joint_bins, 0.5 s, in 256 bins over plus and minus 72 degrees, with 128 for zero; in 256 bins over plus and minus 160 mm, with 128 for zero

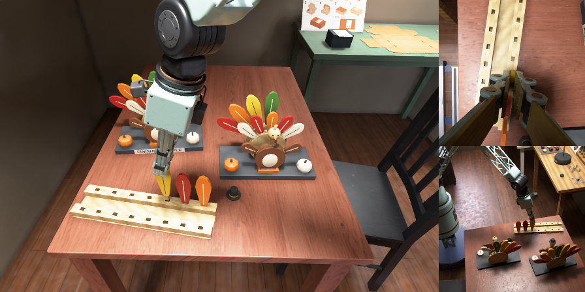R joints 35 34 102 13 30 -37, 745 -445 159, 26 -4 -96, -15 -99 0, 6. Torso joints 6. Base. Camera 608 4 616, 0 -76 -65, -100 -1 2

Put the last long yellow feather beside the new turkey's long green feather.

136 117 125 132 146 117 0 128 128 128 128
